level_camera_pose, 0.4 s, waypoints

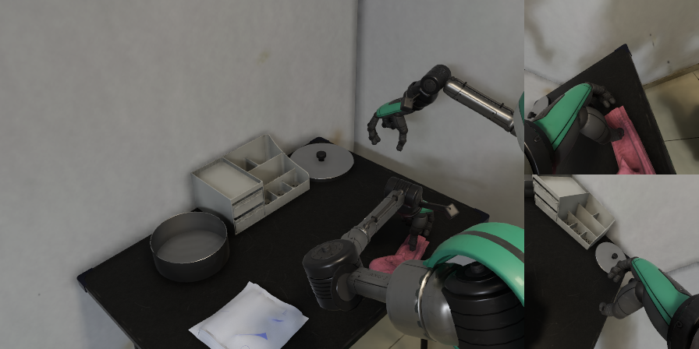R 271 770 1208, 0 100 -2, -77 2 64, 52, tips 15 13 124, 24 80 125, 6 80 125, -10 40 66, -21 39 59. L 317 925 1006, -2 100 -4, -56 -5 -83, 52, tips 15 -13 125, 24 -80 125, 7 -80 125, -10 -40 66, -21 -39 59. Base. Camera 1679, -4 57 82, 100 7 0
R568693552500600498423502564052t500500500i500500500m500500500r500500500l500500500 L579731501498600496444495417052t500500500i500500500m500500500r500500500l500500500 B500500500

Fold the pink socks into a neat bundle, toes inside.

Ri500501500l500500499 L579733502498600496444495417049t500498499i500503500m500503500
